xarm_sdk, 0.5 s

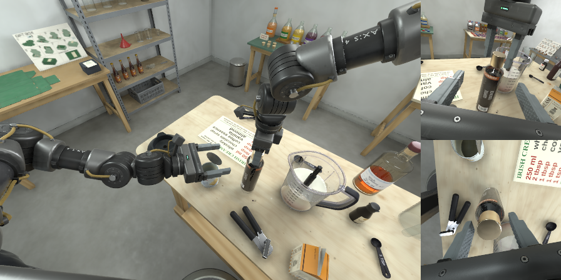R 490 -114 228, -1 1 -100, 96 -28 -1, 58. L 459 3 232, 36 -92 -18, -93 -37 0, 87. Base. Head 5 49. Camera 128 7 692, 66 6 -75, 9 -100 0
right.set_servo_cartesian([490.2, -113.9, 228.2, -179.3, -0.1, 73.9])
right.set_gripper_position(448)
left.set_servo_cartesian([459.0, 2.6, 232.2, 178.5, -79.8, -67.0])
left.set_gripper_position(669)
base.move(0.0, 0.0, 0.0)
head.move(4.9, 48.6)

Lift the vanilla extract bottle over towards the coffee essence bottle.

right.set_servo_cartesian([490.2, -113.6, 240.6, -179.3, 0.0, 73.8])
left.set_servo_cartesian([458.9, 2.7, 232.3, 178.6, -79.8, -67.1])
